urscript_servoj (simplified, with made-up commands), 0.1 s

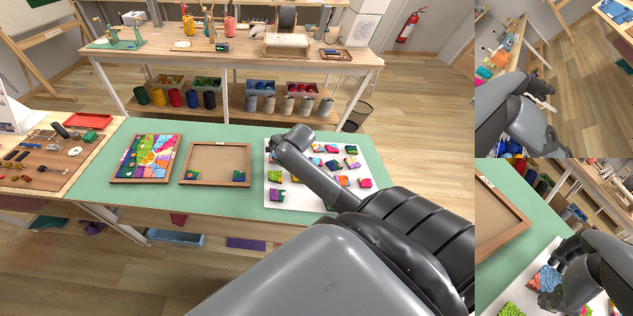R joints -19 38 2 124 14 -71 40, 448 -424 67, 0 -1 -100, 91 -42 0, 42, tips 17 17 124, 26 76 125, 6 75 125, -14 43 57. L joints -13 107 14 123 68 -89 102, 483 477 309, 0 1 -100, -39 -92 0, 96, tips 17 13 122, 29 -106 123, 6 -107 125, -18 -107 121. Torso joints 682. Base. Head -31 50. Camera 115 -40 632, 54 -33 -77, -52 -85 0
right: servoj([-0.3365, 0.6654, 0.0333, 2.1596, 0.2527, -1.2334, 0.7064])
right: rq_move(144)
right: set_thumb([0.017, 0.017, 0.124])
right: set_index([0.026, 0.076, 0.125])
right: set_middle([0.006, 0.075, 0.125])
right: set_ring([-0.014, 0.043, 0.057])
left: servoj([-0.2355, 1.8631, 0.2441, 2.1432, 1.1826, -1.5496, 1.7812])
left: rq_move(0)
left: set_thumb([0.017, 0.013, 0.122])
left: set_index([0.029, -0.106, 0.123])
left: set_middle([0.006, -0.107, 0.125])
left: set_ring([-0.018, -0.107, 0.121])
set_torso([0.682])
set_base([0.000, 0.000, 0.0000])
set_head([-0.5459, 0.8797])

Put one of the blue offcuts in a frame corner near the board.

right: servoj([-0.2688, 0.7796, 0.0163, 2.0998, 0.5151, -1.1072, 0.4364])
right: rq_move(182)
right: set_thumb([0.017, 0.027, 0.123])
right: set_index([0.026, 0.072, 0.124])
right: set_middle([0.006, 0.068, 0.124])
right: set_ring([-0.013, 0.043, 0.057])
left: servoj([-0.2356, 1.8639, 0.2434, 2.1428, 1.1829, -1.5488, 1.7813])
set_base([0.000, 0.000, -0.0002])
